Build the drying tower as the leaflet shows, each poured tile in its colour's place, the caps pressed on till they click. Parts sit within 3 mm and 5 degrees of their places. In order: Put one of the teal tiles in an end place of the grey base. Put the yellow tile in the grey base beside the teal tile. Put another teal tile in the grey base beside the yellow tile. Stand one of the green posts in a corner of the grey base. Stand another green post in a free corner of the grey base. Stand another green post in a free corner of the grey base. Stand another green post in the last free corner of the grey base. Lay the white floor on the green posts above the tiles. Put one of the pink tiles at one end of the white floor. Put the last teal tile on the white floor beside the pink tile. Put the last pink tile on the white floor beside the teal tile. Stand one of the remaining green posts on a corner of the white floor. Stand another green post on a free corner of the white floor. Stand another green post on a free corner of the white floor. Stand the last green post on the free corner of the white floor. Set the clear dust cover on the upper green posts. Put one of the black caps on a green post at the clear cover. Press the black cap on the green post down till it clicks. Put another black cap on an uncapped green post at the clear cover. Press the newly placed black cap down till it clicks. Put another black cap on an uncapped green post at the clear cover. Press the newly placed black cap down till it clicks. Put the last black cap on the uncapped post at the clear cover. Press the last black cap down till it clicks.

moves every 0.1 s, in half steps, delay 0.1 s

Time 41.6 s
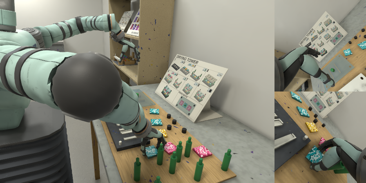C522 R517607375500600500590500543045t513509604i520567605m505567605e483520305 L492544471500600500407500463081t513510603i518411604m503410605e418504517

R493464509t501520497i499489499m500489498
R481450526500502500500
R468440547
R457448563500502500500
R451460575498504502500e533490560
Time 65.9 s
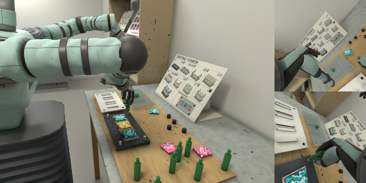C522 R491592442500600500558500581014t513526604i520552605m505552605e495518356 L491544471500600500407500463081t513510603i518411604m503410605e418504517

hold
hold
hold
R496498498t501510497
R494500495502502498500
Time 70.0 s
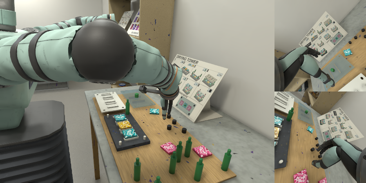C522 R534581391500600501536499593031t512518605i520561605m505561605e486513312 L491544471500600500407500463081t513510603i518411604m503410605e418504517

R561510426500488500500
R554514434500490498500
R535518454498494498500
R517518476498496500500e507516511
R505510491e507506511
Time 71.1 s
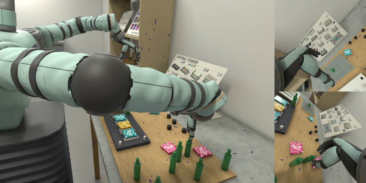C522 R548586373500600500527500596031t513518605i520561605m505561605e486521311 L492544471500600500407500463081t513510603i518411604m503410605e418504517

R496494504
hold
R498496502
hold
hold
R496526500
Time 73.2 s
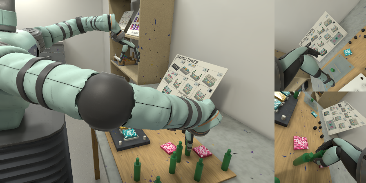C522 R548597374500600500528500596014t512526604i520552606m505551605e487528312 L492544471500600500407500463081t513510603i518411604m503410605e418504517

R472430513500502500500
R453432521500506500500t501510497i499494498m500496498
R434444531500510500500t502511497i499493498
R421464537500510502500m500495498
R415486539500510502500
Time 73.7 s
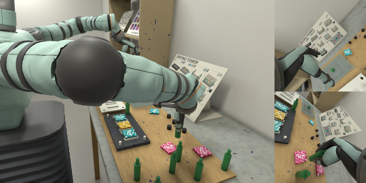C522 R534582380501600500534500594013t513526605i520552606m505551605e483513306 L491544471500600500407500463081t513510603i518411604m503410605e418504517

R415504541500510502500
R415516541500510502500m500496499
R423526536500510502500
R436532531500508500500
R458530519502506500500
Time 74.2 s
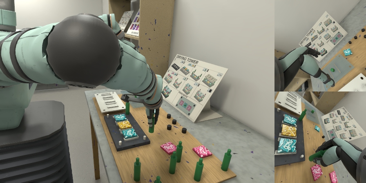C522 R512589391500600499543500590013t513526605i520552606m505551605e483510307 L491544471500600500407500463081t513510603i518411604m503410605e418504517

R477524509
R490512503
hold
R498498500
hold
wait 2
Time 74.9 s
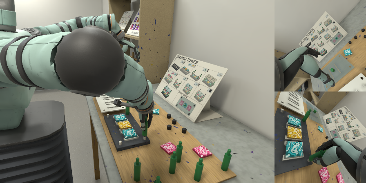C522 R511592391500600500543500590013t513526605i520552606m505551605e484512308 L491544471500600500407500463081t513510603i518411604m503410605e418504517

hold
hold
R498498500
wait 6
R498498498
R496502496502500498500
R496506496502500496500
R498506498
R498508500
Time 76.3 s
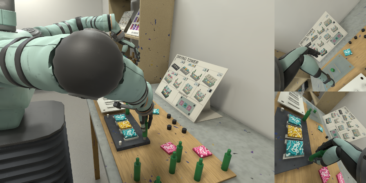C522 R511593391501600501543498590013t513526605i520552606m505551605e483514307 L491544471500600500407500463081t513510603i518411604m503410605e418504517

R498508502
R498508502
R496508500
R496508500
hold
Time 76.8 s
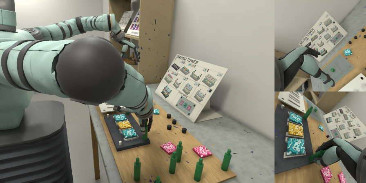C522 R511596391501600501544498590013t513526605i520552606m505551605e484516307 L492544471500600500407500463081t513510603i518411604m503410605e418504517

hold
Rt501509498i499495499m500497499
R498496500t500503499i500498499m500499499
Rt500499500i500501500m500501500
Rt500499500i500501500m500501500
R498494502t500498500i500502500m500502500
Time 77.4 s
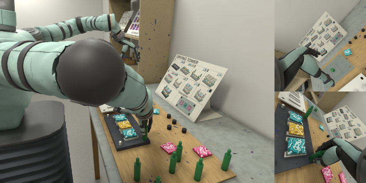C522 R511597391501600501543498590016t513524605i521553606m506552605e484516307 L492544471500600500407500463081t513510603i518411604m503410605e418504517

R498490502t500498500i500503500m500503500
R496476500t500494500i500506500m500506500e498482500
R498458498t500494500i500507500m500507500e494472497
R505436494500504500500m500506500e489460493
R516422486500508500500e481454488 Le502498498
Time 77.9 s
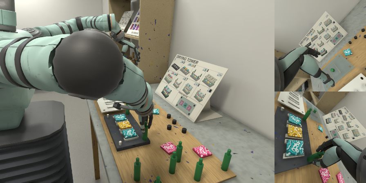C522 R511588390501600501545498590030t512518605i521560606m506560605e482510306 L492544471500600500407500463081t513510603i518411604m503410605e418504517

R538432466500514502500i499501500
R558456448500522502500
R574478438500526500500
R578500434500528502500
R574518438498528502500
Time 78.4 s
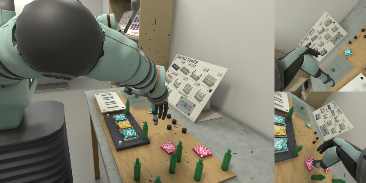C522 R526578378500600502560499580032t512517605i520561606m506561605e477505301 L491544471500600500407500463081t513510603i518411604m503410605e418504517

R565530445498524500500
R541532462498516498500
R518530482498508498500
R505516494
hold
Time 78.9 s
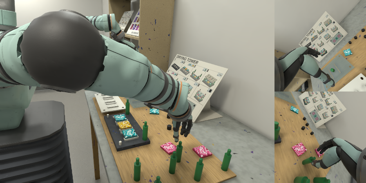C522 R539586367500600501572500570032t512517605i520561606m506561605e478509301 L492544471500600500407500463081t513510603i518411604m503410605e417504517

hold
hold
R498498500
R498514500
R498540502e518514518
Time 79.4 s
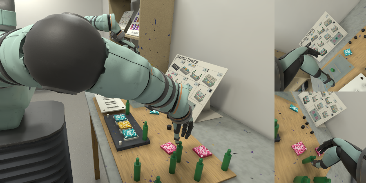C522 R539588367500600500572500570032t512517605i520561606m506561605e479510302 L491544471500600500407500463081t513510603i518411604m503410605e418504517

R498554502
R498554502
R496540502t500506500i500494500m500495500
R496520500
R498504500t500506500i500493500m500495500
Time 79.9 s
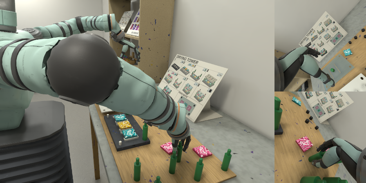C522 R539601367500600500572500570023t512522605i520556606m506557605e482515305 L492544471500600500407500463081t513510603i518411604m503410605e418504517

Rt500505500i500493500m500495500
Rt500505500i500493500m500495500
Rt500505500i500493500m500495500
Rt500500499i500498499m500495500
R496498500t501504499i500496499m500499500
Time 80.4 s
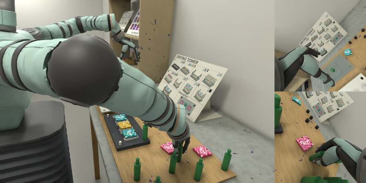C522 R539601367500600500572500570015t512523605i520551606m506551606e482515305 L491544471500600500407500463081t513510603i518411604m503410605e418504517

Rt501509498i499495498m500498499
R496488502t502514497i499493498m500497498
R496470502t502515496i499492498m499496498
R493448505
R487424511t502513496i498492497m500495498
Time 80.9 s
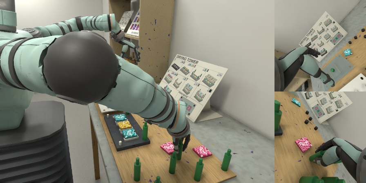C522 R538595368500600500572500570013t512526605i521551606m505552605e481512304 L492544471500600500407500463081t513510603i518411604m503410605e418504517

R476412519498498500500
R462412532498494502500
R451422545500492502500
R439438555500492500500e495470506
R430456564500490500500e504476515
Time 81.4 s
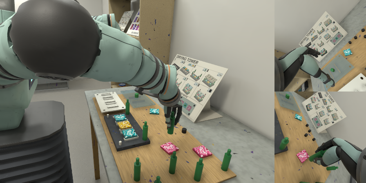C522 R528574377500600500568500573013t512526605i521551606m506552605e476503301 L491544471500600500407500463081t513510603i518411604m503410605e417504517

R426472568500490502500e512482521
R424486570500490502500
R424496570500488500500
R424504570502488500500
R424510568502490500500
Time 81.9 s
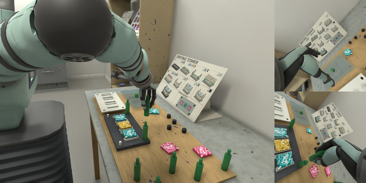C522 R507571397500600499560500580013t512526605i521551606m506552605e481500309 L492544471500600500407500463081t513510603i518411604m503410605e418503517

R422516568500490500500
R424520566500490502500
R426524566500490502500
R426528566500490500500e533520584
R426532566502490500500e528524590
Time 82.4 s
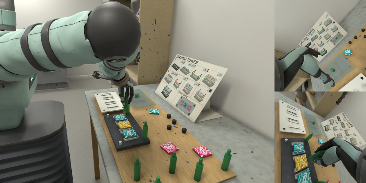C522 R485579417500600499551501586013t512526605i521551606m506552605e491505329 L492544471500600500407500463081t513510603i518411604m503410605e417503517

R428534564502490500500e524536587
R433538559500490500500e518544587
R437540555500490500500e511548584
R451536543502492500500e505540563
R469530525e502534538
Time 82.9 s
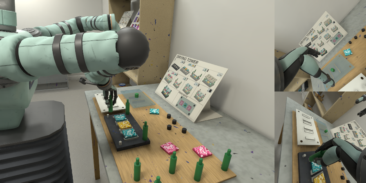C522 R469590432500600499544501590013t512526605i521551606m506552605e495515352 L491545471500600500407500463081t513510603i518411604m503410605e417503517

R483520510
Rt503510497m499496498
R498500498500498500500t503509498i498492498
hold
Rt502509498m500497499
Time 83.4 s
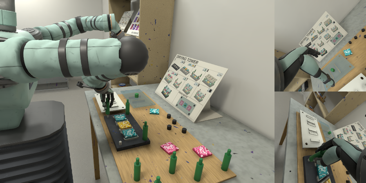C522 R468592433500600499544501590013t513525605i520551606m505551605e495518355 L491544471500600500407500463081t513510603i518411604m503410605e417504517

hold
hold
Rt501511497
hold
hold
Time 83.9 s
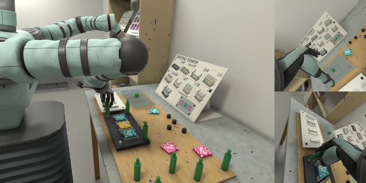C522 R468592433500600499543501590013t513525605i520550606m505551605e495518354 L491544471500600500407500463081t513510603i518411604m503410605e417504517

R498498498502500500500
R500502496506500503500
R502506496506500503500t502511497
R500506498504500500500
R498508500
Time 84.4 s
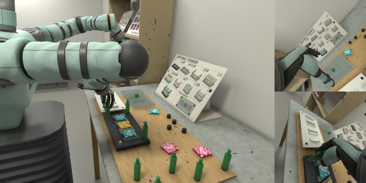C522 R468594432498600503543498590013t512525605i520550606m505551605e495521352 L491544471500600500407500463081t513510603i518411604m503410605e417504517

R498508500i498492497
R498508498
R498508498
R498508500
R498504500t501512496i499491497m500496498
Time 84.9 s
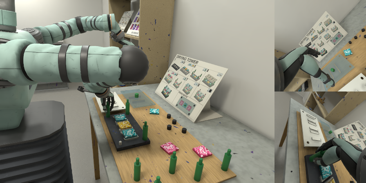C522 R468597433499600503543498590013t512525605i520550606m505551605e495524352 L491544471500600500407500463081t513510603i518411604m503410605e417504517

hold
Rt502513496
hold
Rt501509498i498494498m500497499
Rt500503499i499498499m500499499
R498496498t500499500i500501500m500501500
Rt500499500i500501500m500501500
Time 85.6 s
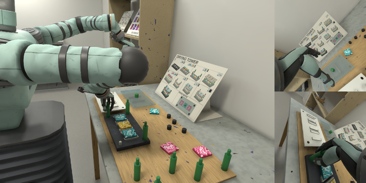C522 R468597433498600503543498590015t512524605i521551606m505552605e495524352 L491545471500600500407500463081t513510603i518411604m503410605e418504517

Rt500498500i500502500m500502500
R500496500t500498500i500502500m500503500
R500492500t500495500i500507500m500506500
R498476498t501493499i500510499m500507500
R498458498t501496499i499508499
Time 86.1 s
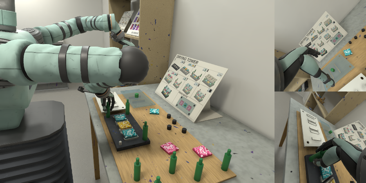C522 R468594433499600503543498590026t512519605i521558606m505558605e495522352 L491545471500600500407500463081t513510603i518411604m503410605e417504517

R496438498t501498500i499504500
R499428494m500502500
R509438475500502500500e494442465
R518456450500504500500
R527470425498504500500
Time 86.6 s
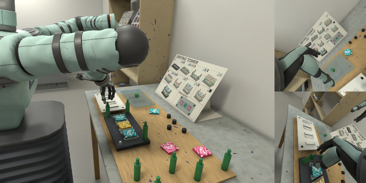C522 R470580429499600503544498590032t513517604i520562606m505561605e494508344 L491544471500600500407500463081t513510603i518411604m503410605e417504517

R537480408498506500500
R540488400498506500500
R538494398498506500500
R538500398498506500500
R540502400498506500500e436488394
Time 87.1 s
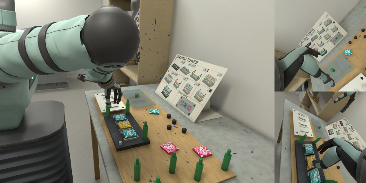C522 R481577400499600502549498587032t513517605i520562606m505561605e484505311 L491544471500600500407500463081t513510603i518411604m503410605e417504517

R540504400498506500500e428486405
R540504400498506500500
R539506402496506500500
R537510402496506500500
R537512402498506500500
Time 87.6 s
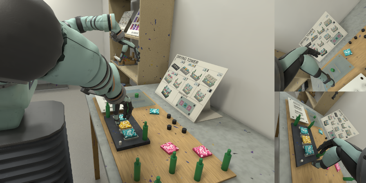C522 R491579375499600501554499584032t513517605i520562606m505561605e462503288 L491544471500600500407500463081t513510603i518411604m503410605e418504517

R539512402498506500500
R537516406496506498500
R532520415
R523522442498502500500
R512520469498502500500
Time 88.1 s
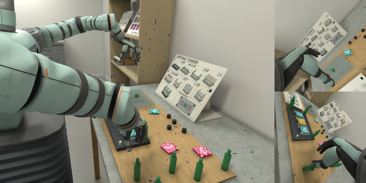C522 R502584350500600501558500581032t513517605i520562606m505561605e450504280 L491544471500600500407500463081t513510603i518411604m503410605e418504517

R504512486
hold
hold
hold
hold
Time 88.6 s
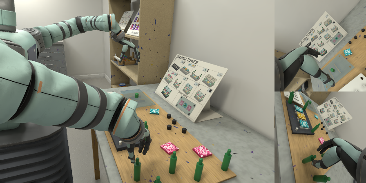C522 R503587347500600500559500581032t513517605i520562606m505561605e450504280 L491544471500600500407500463081t513510603i518411604m503410605e418504517

hold
R498496504
hold
R498496502
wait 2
R498524500
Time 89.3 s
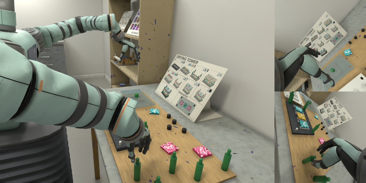C522 R503586347500600500559500581032t513517605i520562606m505561605e450504281 L491544471500600500407500463081t513510603i518411604m503410605e418504517

R498552500
R498558502500500498500
R498550502t500503500i500495499m500498500
R496528502t500506500i500493499m500496500
R496510502
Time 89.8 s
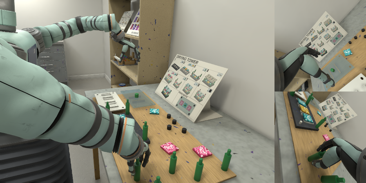C522 R503600347500600500559500581027t513519605i520558605m505560605e458507284 L492545471500600500407500463081t513510603i518411604m503410605e418504517

Rt500505500i500495500m500496500
Rt500504500i500496500m500496500
Rt500504500i500496500m500496500
Rt500504500i500496500m500496500
Rt500499500i500501500m500496500
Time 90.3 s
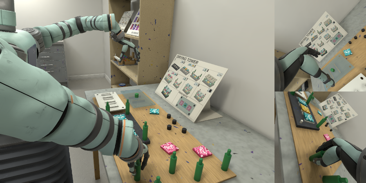C522 R503600347500600500559500581016t513525605i520552606m505553605e458507284 L492544471500600500407500463081t513510603i518411604m503410605e418504517

Ri500501500m500496501
R496494502t500504499i500498500m501500500
R493482509500496500500t501510498i499495499m500499499
R487470523500492500500
R476462550500486500500t500507499
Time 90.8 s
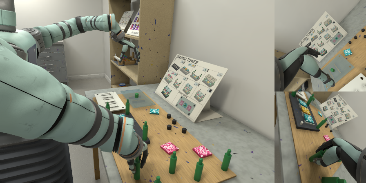C522 R502597350500600500556500583014t513526605i520552606m505553605e457507284 L492544471500600500407500463081t513510603i518411604m503410605e418504517

R465458575500480500500t500507498m500497499e522492515
R458464590500474500500t501508498e541494529
R455472595500472500500t501509497i500495498m500496498
R457482594502474500500t501510497i500494498
R460490586502476502500t502511497i499494498m500495498
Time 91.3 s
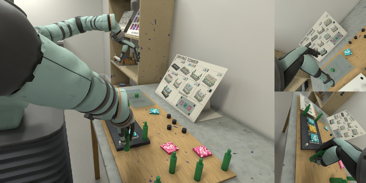C522 R491589373500600500536500593014t512526604i520552605m505553605e468506291 L492544471500600500407500463081t513510603i518411604m503410605e418504517

R469504559500482500500
R482514532502490500500
R490510513502496500500
hold
hold
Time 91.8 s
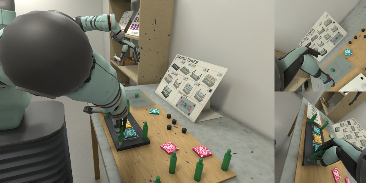C522 R487592382500600500527500596014t513526605i520552605m506553605e475509297 L491544471500600500407500463081t513510603i518411604m503410605e418504517

hold
R498498500
hold
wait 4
R498500500502500504500
R498502498503500510500
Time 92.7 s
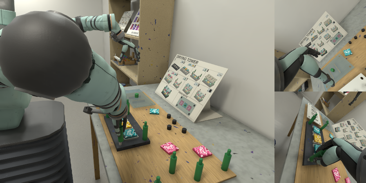C522 R487592382499600501527500596014t513526605i520552605m506553605e475509297 L491544471500600500407500463081t513510603i518411604m503410605e418504517

R500504498503500508500
R500506500
R498508502
R496508502
R496508500
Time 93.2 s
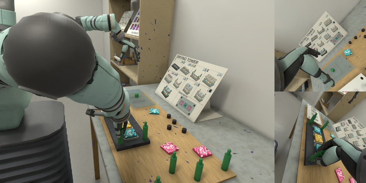C522 R487595382495600502527499596014t513526605i520552605m506553605e476510298 L491544471500600500407500463081t513510603i518411604m503410605e418504517

R498508500
R498508500
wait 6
R498500500
hold
hold
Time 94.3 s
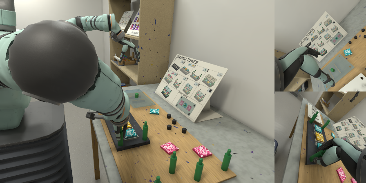C522 R487597382495600502527499596014t513526605i520552605m506553605e476511298 L491544471500600500407500463081t513510603i519411604m504410605e418504517

hold
hold
Li501500500m501500500
Li502500500
Lm502500500
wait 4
R498498500t501508498i500496499m499496498 L487510511t500498501i500503501m500503500
R498496500t500503500i500499500m500499500 L475524521t500495502i500505502
Rt500499500i500501500m500501500 L460540534500498500500t500479504i500513503m500511501
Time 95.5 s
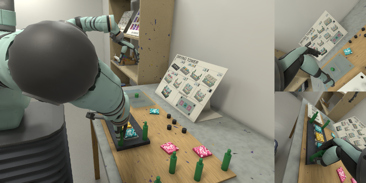C522 R487596382495600502527499596014t513526605i520552605m505553605e476511298 L489547473500600500407500463081t513509604i520413605m505413605e415505519

Rt500499500 L446554546500496500500t500495501i500503500m500502500
Rt500498500i500502500m500502500 L442562552t500503499i500498499
R498492500t500501500i500499500m500499500 L440566553500498500500
R498478502t500498500i500502500m500502500 L440568553500496500500
R495464506500502500500t500492500i500508500m500508500 L440568553
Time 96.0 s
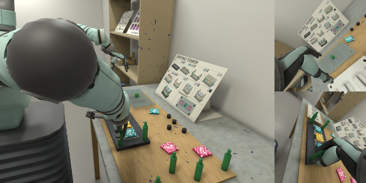C522 R487594382495600502527499596017t513524605i520554606m506554605e476509298 L474565487500600500408500460077t513506604i519419607m506415605e397513528

R491448523500512500500t500487499i500514500m500514500 L440568553
R489436545500520500500t500483499i500517500m500518500e512478519 L440568553500498500500
R487440565498528500500t500482500i500518500m500518500 L442570552500496500500
R483450581498536498500t500481500i500518500m500518500 L444570552
R482460590498542498500t500486500i500514500m500513500 L446572548500498502500
